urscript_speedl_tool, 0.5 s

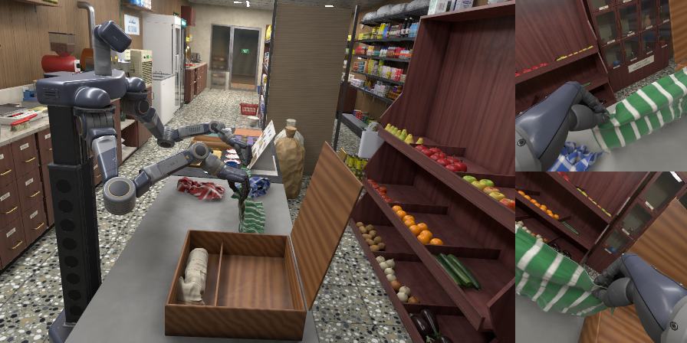R -11 532 1224, 30 95 6, 95 -31 5, 0, tips 15 39 125, 25 49 125, 3 47 125, -12 47 122, -28 49 109. L -15 532 1606, 23 87 -43, -94 31 12, 0, tips 14 -43 126, 21 -52 126, 4 -50 127, -13 -47 122, -28 -49 109. Base. Camera 745, 3 33 94, 100 -8 0

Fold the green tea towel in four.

speedl(in_tool([0.003, -0.114, 0.040, 0.00, -0.09, 0.06]), a=5) # right
rq_move(255) # right
set_thumb([0.000, 0.000, 0.000]) # right
set_index([0.000, 0.000, 0.000]) # right
set_middle([0.000, 0.000, 0.000]) # right
set_ring([0.000, 0.000, 0.000]) # right
set_little([0.000, 0.000, 0.000]) # right
speedl(in_tool([-0.004, 0.114, 0.042, 0.01, -0.04, -0.01]), a=5) # left
rq_move(254) # left
set_thumb([0.000, 0.000, 0.000]) # left
set_index([0.000, 0.000, 0.000]) # left
set_middle([0.000, 0.000, 0.000]) # left
set_ring([0.000, 0.000, 0.000]) # left
set_little([0.000, 0.000, 0.000]) # left
set_base([0.000, 0.000, 0.000])
